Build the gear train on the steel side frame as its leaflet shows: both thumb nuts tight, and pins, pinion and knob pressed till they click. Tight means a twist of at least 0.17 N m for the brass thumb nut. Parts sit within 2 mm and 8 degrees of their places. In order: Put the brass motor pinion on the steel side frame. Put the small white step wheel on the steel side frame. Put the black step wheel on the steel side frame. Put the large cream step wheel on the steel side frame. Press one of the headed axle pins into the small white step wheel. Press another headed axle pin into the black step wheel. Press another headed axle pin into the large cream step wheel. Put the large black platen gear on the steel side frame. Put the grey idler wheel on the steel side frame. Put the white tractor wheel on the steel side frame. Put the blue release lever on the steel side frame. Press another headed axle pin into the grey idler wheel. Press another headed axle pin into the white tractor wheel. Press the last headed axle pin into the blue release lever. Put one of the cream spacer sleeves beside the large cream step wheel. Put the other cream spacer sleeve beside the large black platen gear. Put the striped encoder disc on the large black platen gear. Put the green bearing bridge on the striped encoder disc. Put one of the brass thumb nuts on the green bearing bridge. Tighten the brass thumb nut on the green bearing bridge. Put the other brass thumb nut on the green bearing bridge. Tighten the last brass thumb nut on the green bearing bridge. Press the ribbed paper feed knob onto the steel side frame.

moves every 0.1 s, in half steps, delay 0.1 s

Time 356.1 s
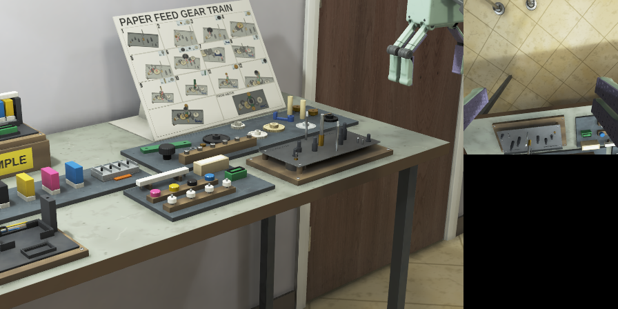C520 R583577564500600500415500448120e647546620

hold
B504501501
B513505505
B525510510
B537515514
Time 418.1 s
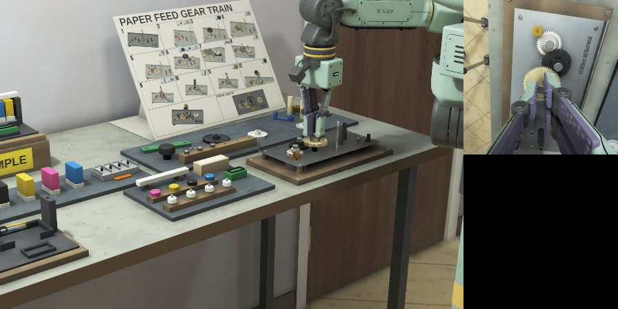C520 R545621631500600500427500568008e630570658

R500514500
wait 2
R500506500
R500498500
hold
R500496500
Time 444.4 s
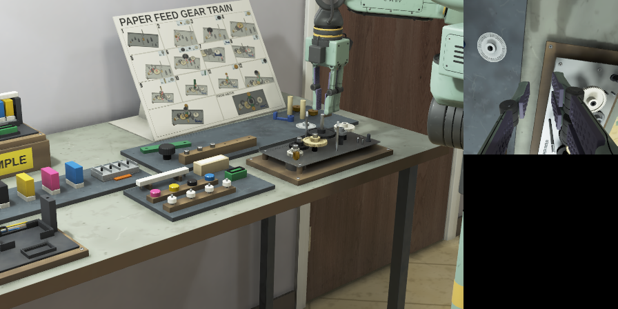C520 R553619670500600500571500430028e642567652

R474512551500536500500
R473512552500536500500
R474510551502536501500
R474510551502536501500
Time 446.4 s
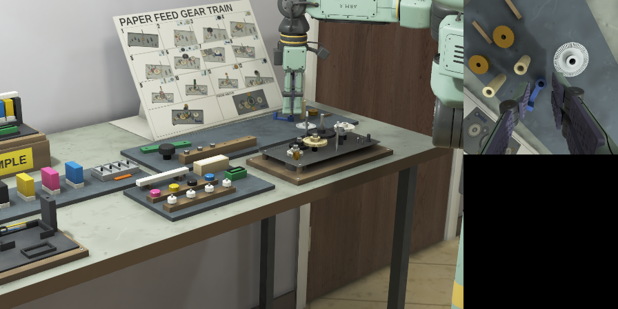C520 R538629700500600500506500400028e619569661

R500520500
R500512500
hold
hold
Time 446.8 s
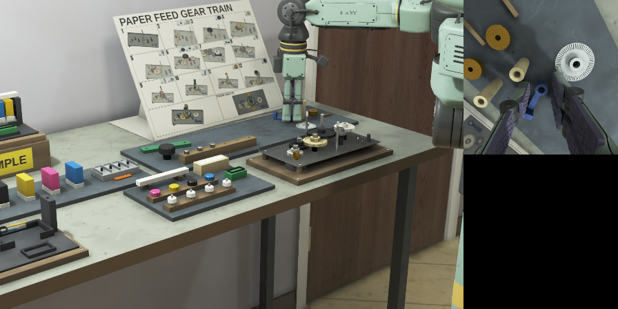C520 R537633700500600500505500400028e619570661

R500500500500500500472
hold
hold
hold
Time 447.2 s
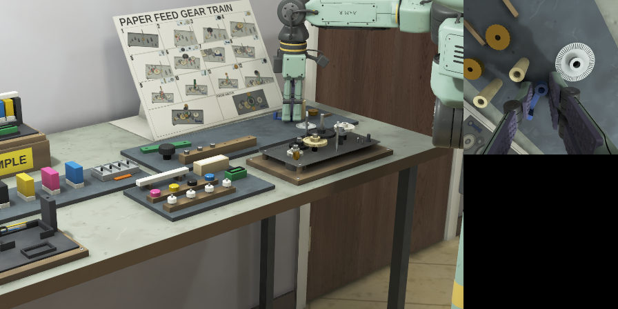C520 R537633700500600500505500400017e619570661

hold
hold
R501496498
R504482495500496500500e504498499
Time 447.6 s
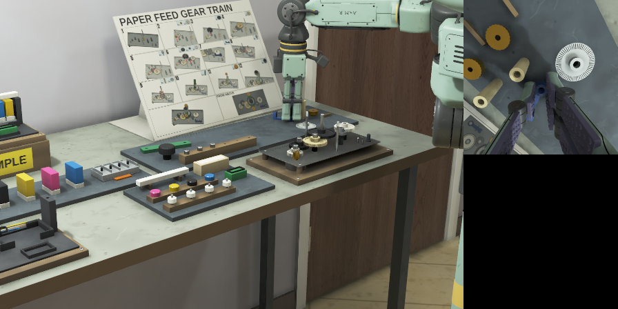C520 R537633700500600500505500400013e619570661

R507468490500492500500
R521466473500484500500
R533470456500474500500
R541476443500466500500
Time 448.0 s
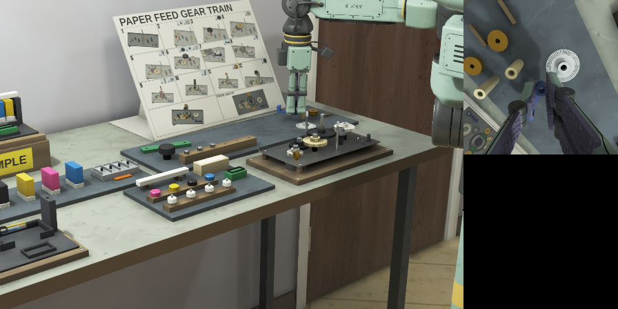C520 R541627696500600501514501401013e622568660

R544482440498464499500
R544484438498464499500
R544482438498464499500
R544482438498462499500
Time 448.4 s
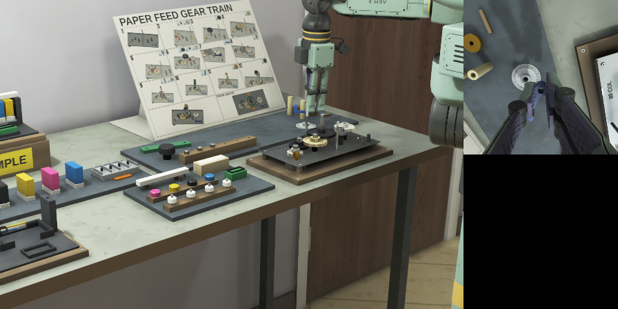C520 R550623683499600501539501408013e635565655

R545482436498462499500e551506476
R545484436498462499500
R545484436498462499500
R544482438499462497500
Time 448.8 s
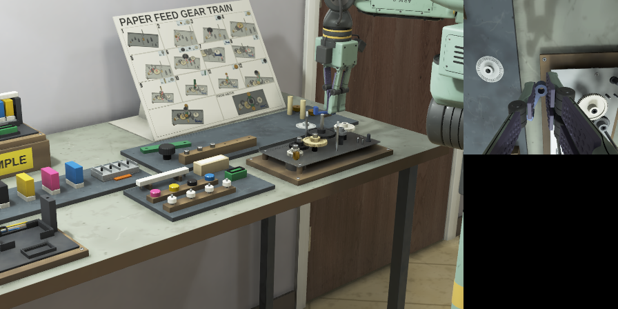C520 R560619670499600501564501423013e647566649

R544484438499462497500
R545486436496462499500
R544490438498464499500
R541506443498466499500e542530479
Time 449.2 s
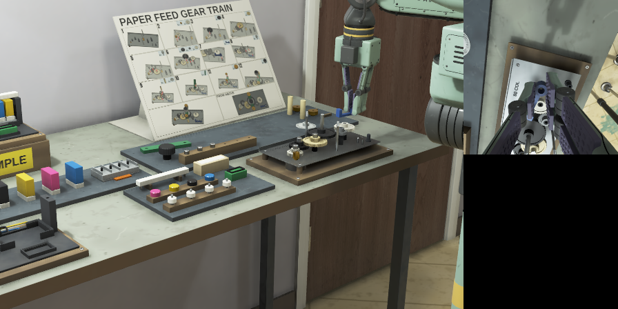C520 R569616656500600501583501444013e657567643

R534526452498472499500e536538486
R519536472498482499500
R507532490
R501518498
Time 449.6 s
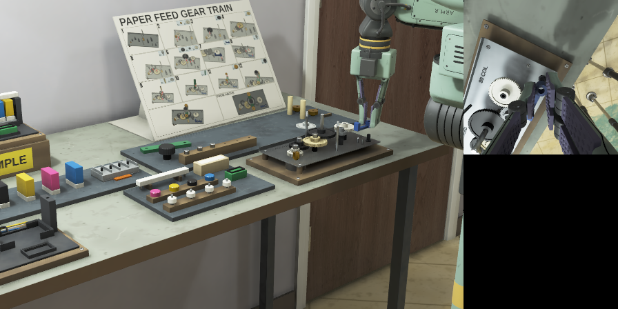C520 R575621648500600501591500459013e664573639

R500506500
hold
R500500500
hold
R500504500500504500500
R500508500500506500500
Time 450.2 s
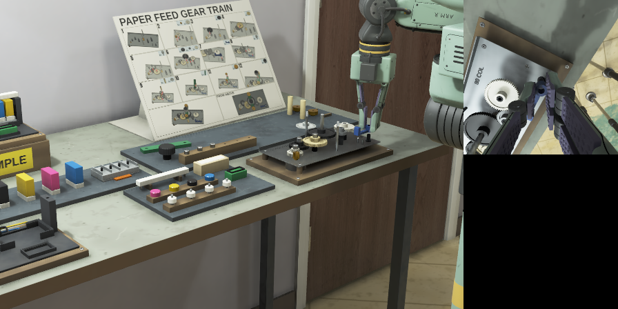C520 R575622648500600500591500459013e665574639

R500508500500506500500
R500508500
R500508500
R500510500
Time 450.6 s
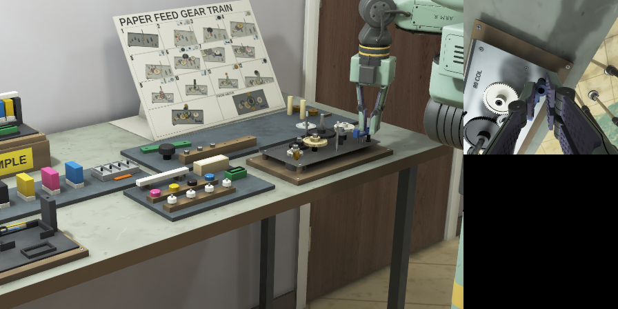C520 R575624648500600500589500455013e665574639

hold
hold
hold
R500508500
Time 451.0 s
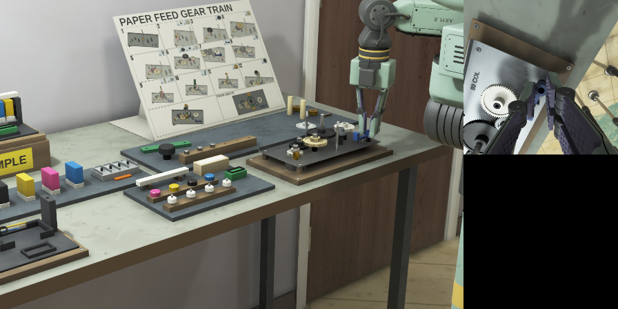C520 R575625648500600500589500455013e665575639

R500516500
R500512500
hold
hold
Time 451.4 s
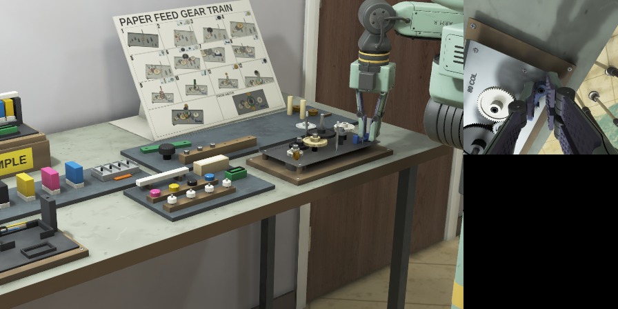C520 R575627648500600500589500455013e665575640

R500502500498500499510
R500502500498500499508
hold
hold
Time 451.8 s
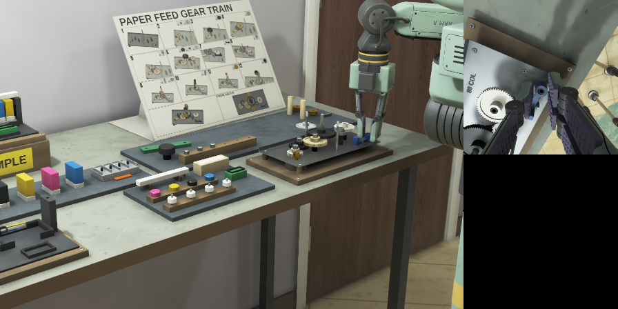C520 R575628648500600500589500455021e665576640

R500488500
R498466499
R488440498
R470416497
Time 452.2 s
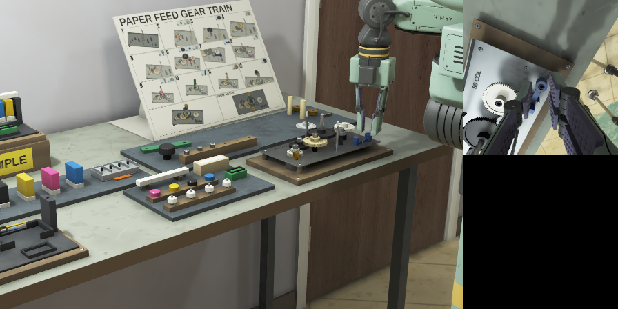C520 R575624648500600500589500455021e665574639

R445418494
R419436492e421448538
R399460490500498500500e402454545
R390484489e391480554
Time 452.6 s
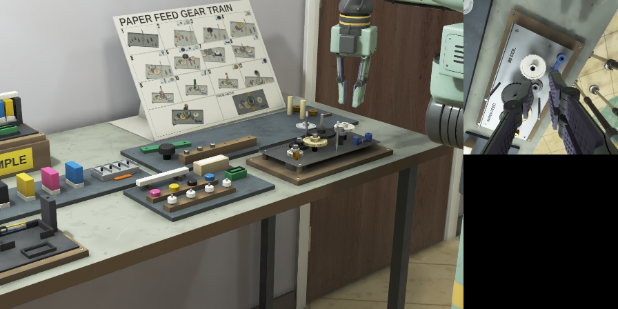C520 R561607646500600500590500455021e653563644

R391504487e389504556
R389518487e390504545
R391526487e389516541
R393532488e388530538
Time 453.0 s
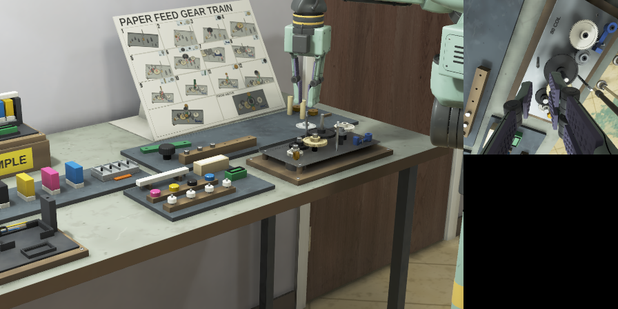C520 R540607644501600499590499456021e629560655

R391536487e387528528
R392536490
R393534488
R395534488
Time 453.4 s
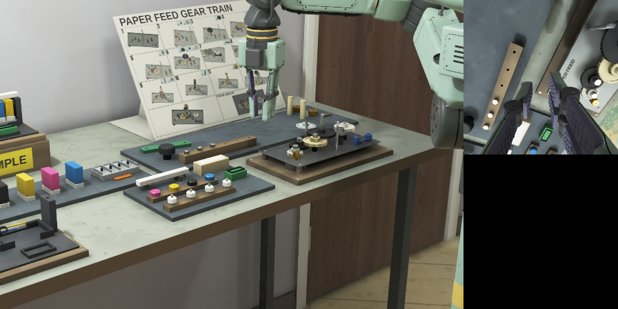C520 R514615641501600499590499456021e604565660

R402534491
R415530490
R439526494
R465524498
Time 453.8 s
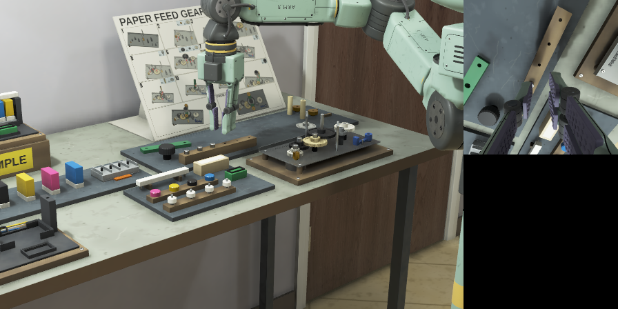C520 R494621638501600499590499456021e583567659

R483520501
hold
hold
hold
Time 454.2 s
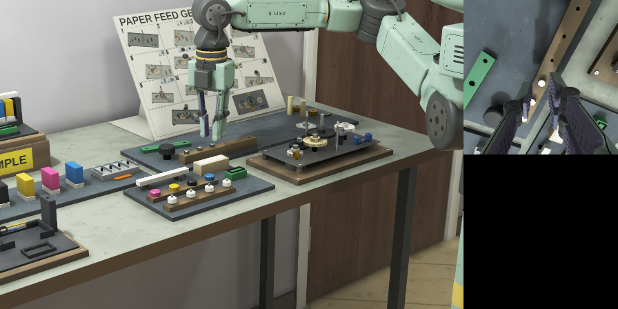C520 R491624638500600500590500456021e579569658

hold
R502512501
R502522501500498500500
R500526500
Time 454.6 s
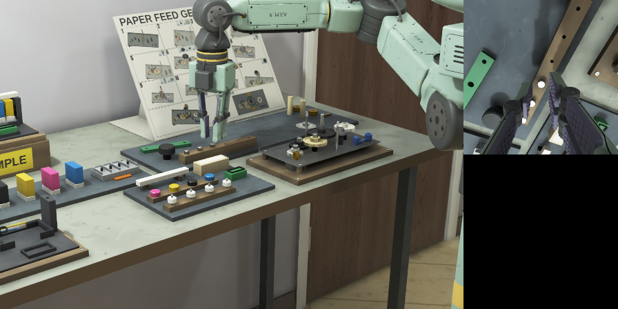C520 R491626638500600500590500456021e579569658

R500520500
R500512500
hold
hold
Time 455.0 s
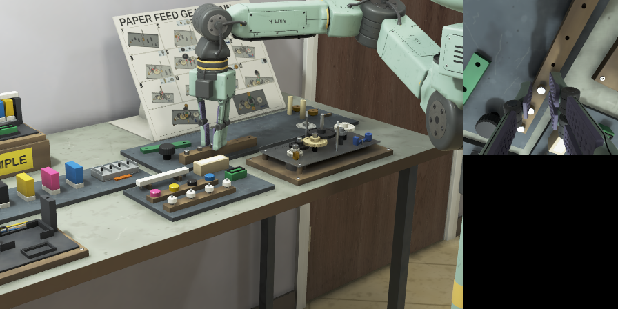C520 R491629638500600500590500457021e579571659

R500500500500500500479
hold
hold
hold
hold
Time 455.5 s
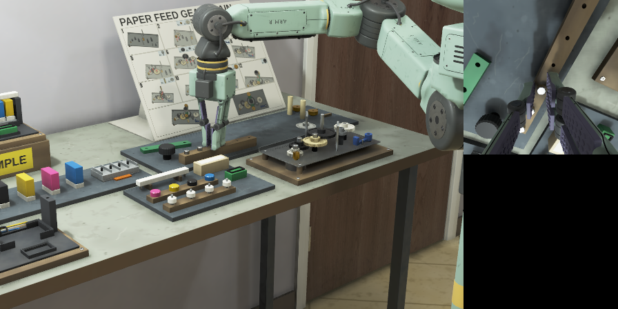C520 R491629638500600500590500457011e579571659

hold
hold
hold
R500496500
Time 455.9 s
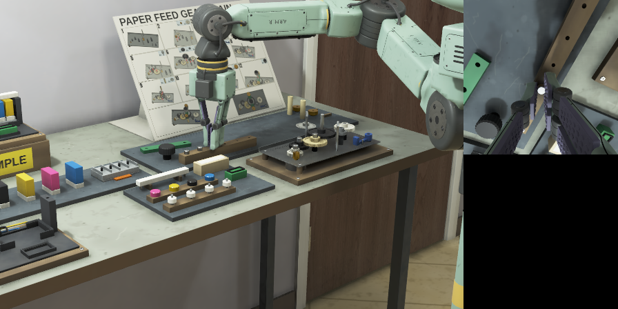C520 R491629638500600500590500457008e579571659

R500480500
R502460501
R508434500e506476494
R520414502e515466492
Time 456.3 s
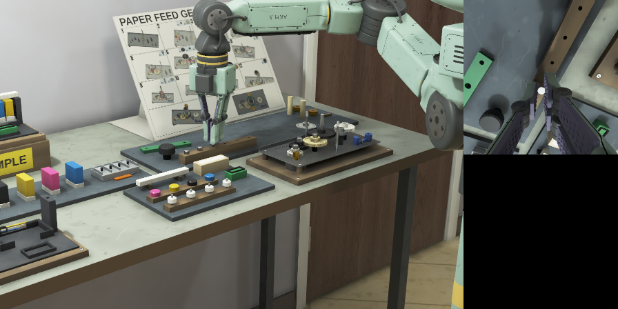C520 R491625638500600500590500457008e580569658

R541414502e535462494
R561422504e556464496
R580442506e573474502
R592458506e582484505
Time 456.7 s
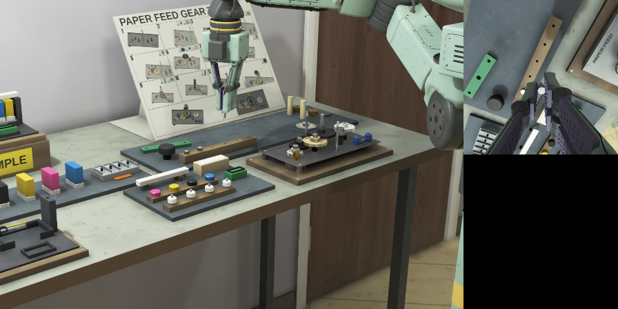C520 R500608639499600500590501457008e587562657

R599474505
R601486506
R603496507
R605500507
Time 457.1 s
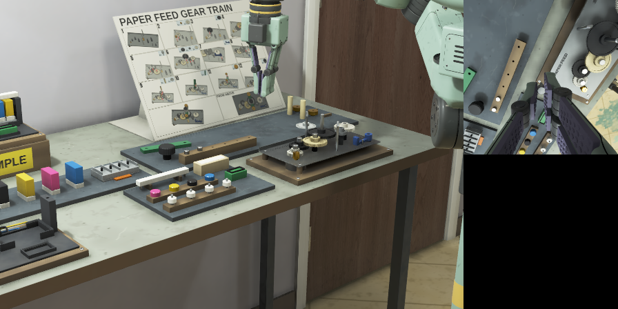C520 R520601640499600500590501457008e607559658

R605502507
R601506506e593528489
R599514505e593534485
R596524507e592540480
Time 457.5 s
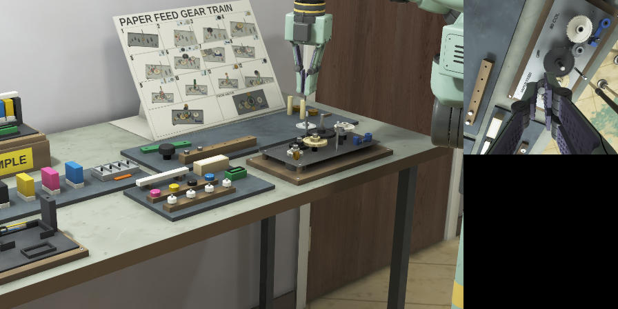C520 R542601641499600500590501457008e629563656

R576542505
R549558503e558524480
R523554501e538498480
R508536500e521494488
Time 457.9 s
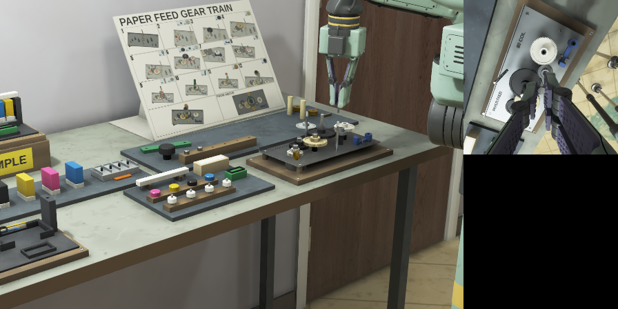C520 R558610643500600500590500457008e646571652

R502518501
hold
hold
hold
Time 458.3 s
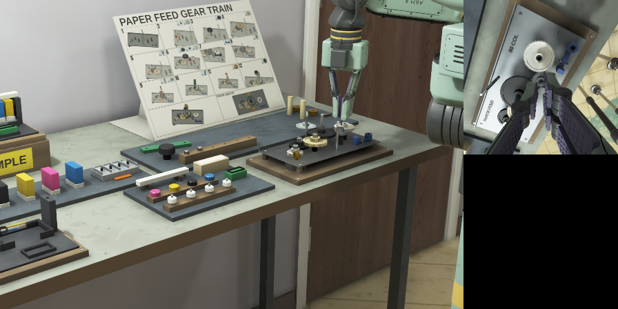C520 R559614643500600500590500457008e648570650

R500504500
R500506500
R500508500
R500508500
R500510500
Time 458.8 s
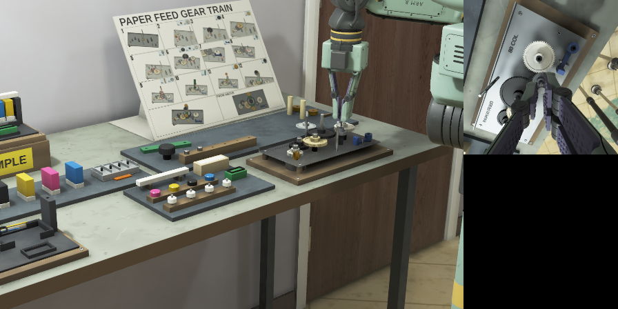C520 R559616643500600500590500457008e648570651

R500510500
hold
hold
R500502500
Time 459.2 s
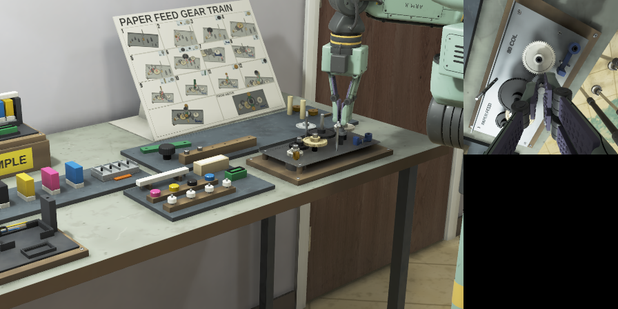C520 R559617643500600500590500457008e648571651

hold
R500504500
R500512500
R500518500
R500522500
R500524500
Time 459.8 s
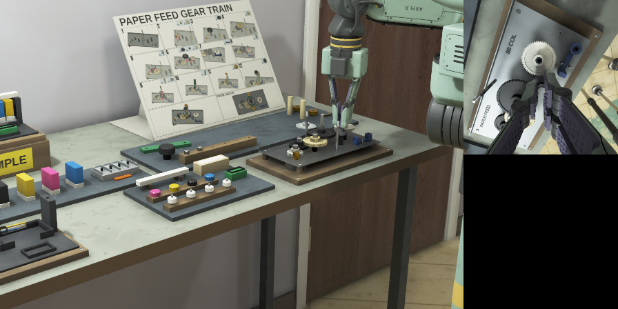C520 R559619643500600500590500457008e648572651

R500522500
hold
hold
R500506500
R500498500
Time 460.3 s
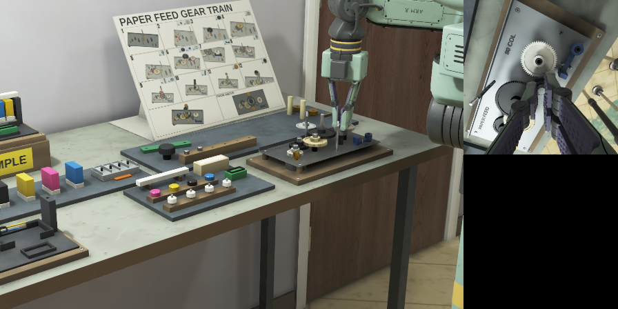C520 R559620643500600500590500457008e649572651

R500496500
hold
hold
R500496500500500500514
hold
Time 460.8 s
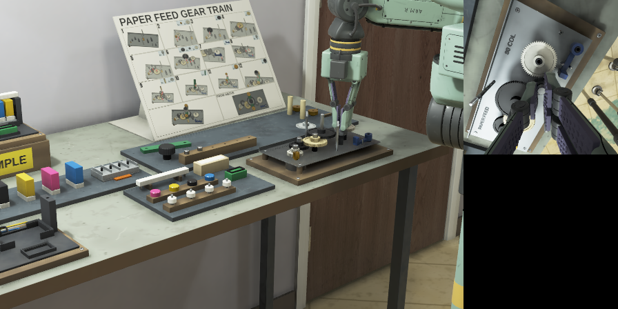C520 R559620643500600500590500457008e649572651

hold
hold
hold
hold
R500488500
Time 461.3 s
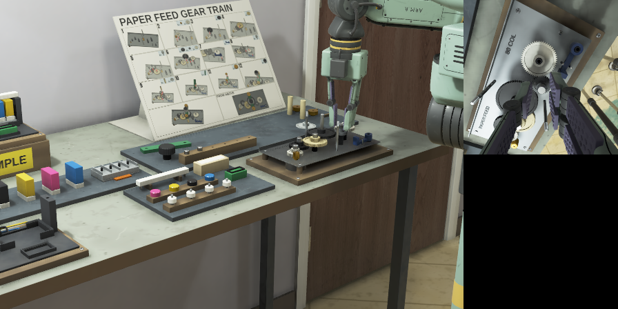C520 R559620643500600500590500457022e649572651

R500468500
R488448498
R466434496
R435448493
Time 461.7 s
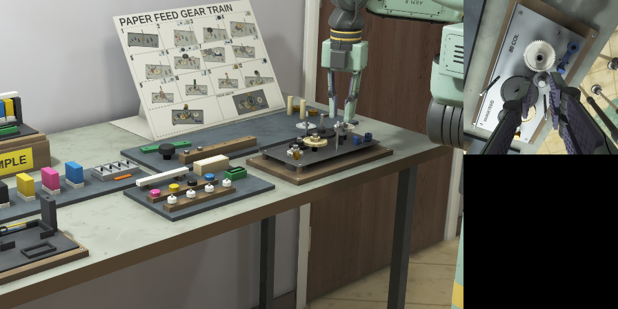C520 R559613642500600500590500457022e647569650

R409486489e408470528
R395516486e396484533
R392526485e392494530
R393526488e387520534
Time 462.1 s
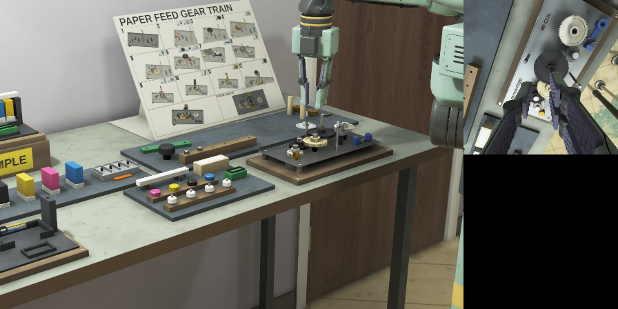C520 R541608640500600499590499457022e629561655

R393528486e387528528
R393530486e391516512
R392530485e395508501
R391528487e395508495
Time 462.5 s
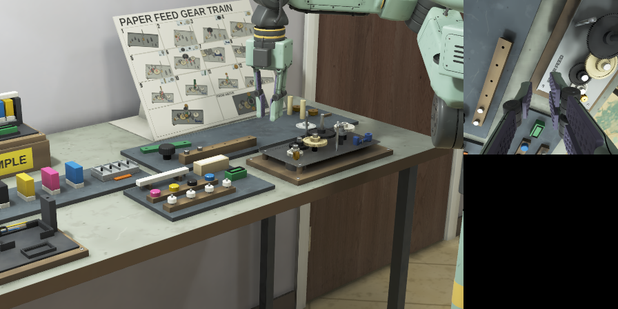C520 R518614637501600499590499457022e604565660

R389528487e395512488
R397528487e402514484
R411526489e417516483
R433522492
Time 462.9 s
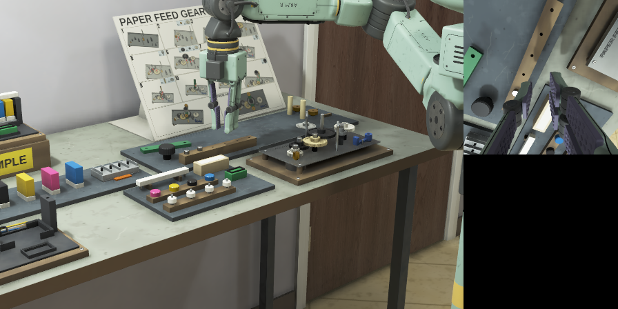C520 R495619634501600499590499457022e581567658

R459524496
R484518499
R494510500
hold
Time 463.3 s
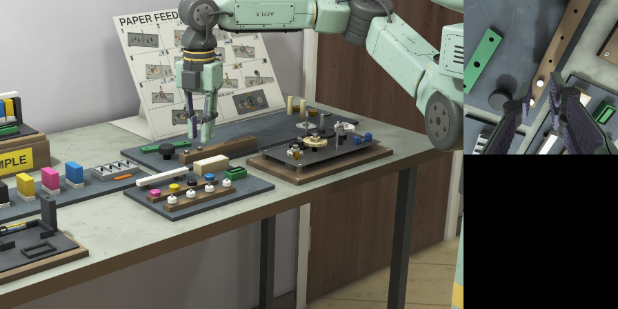C520 R485624633500600500590500457022e572569656

hold
hold
R500512500
R500522500
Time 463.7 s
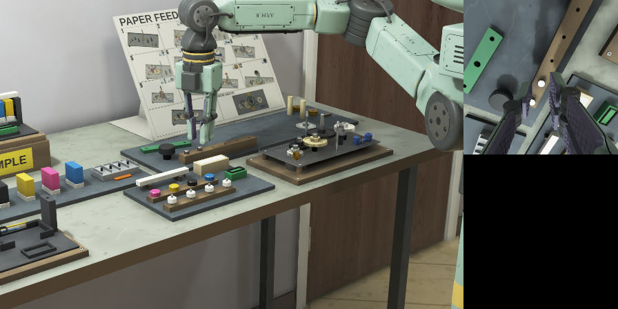C520 R484624633500600500590500457022e572569656

R500526500
R500520500
R500512500
R500504500
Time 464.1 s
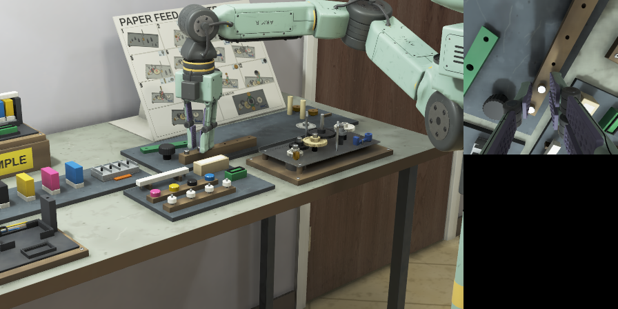C520 R484629633500600500590500457022e572571656

hold
R500500500500502500478
hold
R500500500500500500500
hold
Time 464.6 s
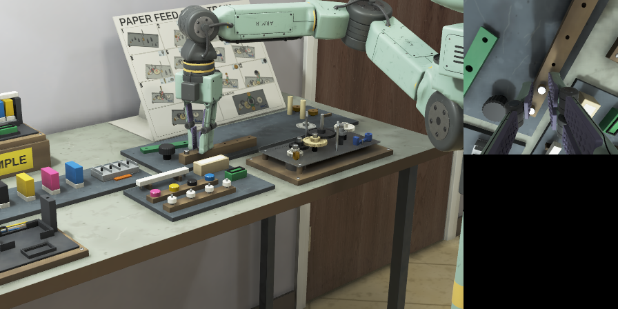C520 R484629633500600500590500456015e572572656

hold
hold
hold
hold
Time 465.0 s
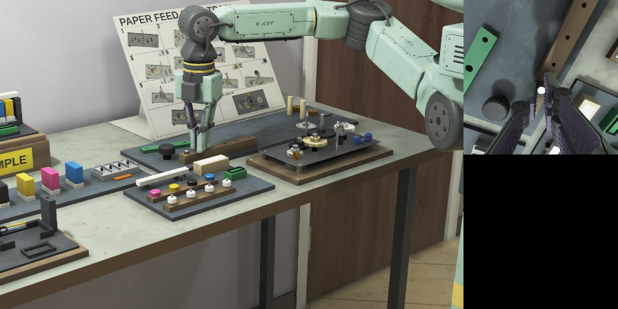C520 R484629633500600500590500456008e572572657

R500490500
R500472500
R506446502
R514422502
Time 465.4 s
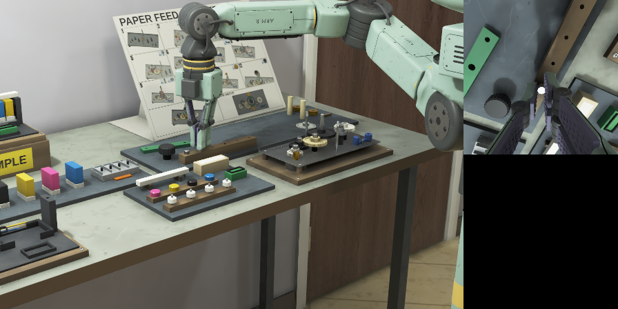C520 R484627633500600500590500456008e572570656

R537426509500498500500
R568452517
R592476522501496498500e583494522
R602488523e596500521
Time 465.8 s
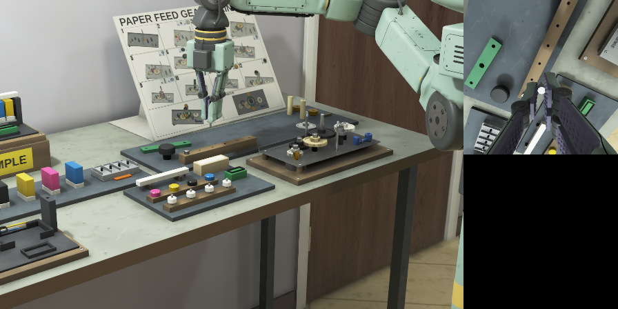C520 R492613635499600500590501457008e580563656

R602494523499496497500
R602496523
R604496524498496499500
R600496523498496499500
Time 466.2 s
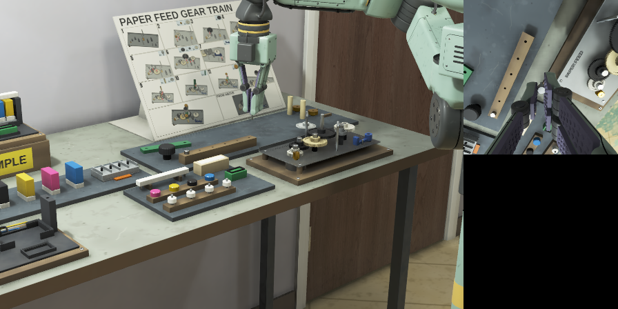C520 R515611640499600501591501460008e602563660

R602496523499496497500e600516495
R604494524499496497500e599522491
R604494524501496498500e599524485
R602496523501496498500
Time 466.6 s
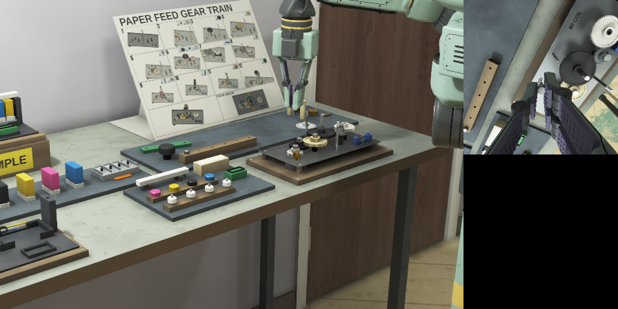C520 R534610644499600500593501462008e625567659

R596498521499496497500
R580502519e578502464
R560510515499498497500e564488461
R541518511
